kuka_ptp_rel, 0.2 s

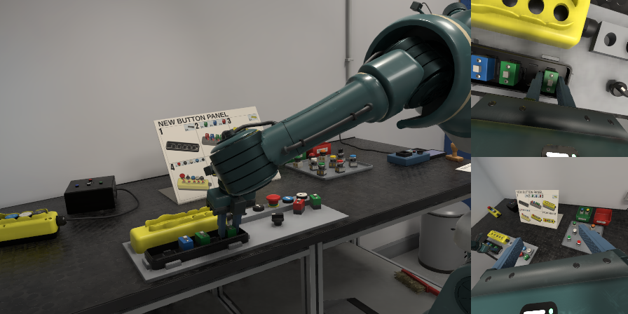R joints 23 73 13 137 -102 70 26, 428 -273 435, 82 35 -44, 39 -92 -1, 110. L joints 41 63 -61 104 -122 65 31, 463 327 42, 29 -4 -96, -16 -99 0, 28. Torso joints 439. Base. Camera -307 857 459, 78 -58 -24, -60 -79 -7

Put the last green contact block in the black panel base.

R: PTP_REL {A1 -0.13, A2 -0.08, A3 0.22, A4 0.04, A5 0.03, A6 0.09, A7 -0.04}
L: PTP_REL {A1 1.42, A2 1.04, A3 0.96, A4 2.02, A5 1.40, A6 2.38, A7 0.50}
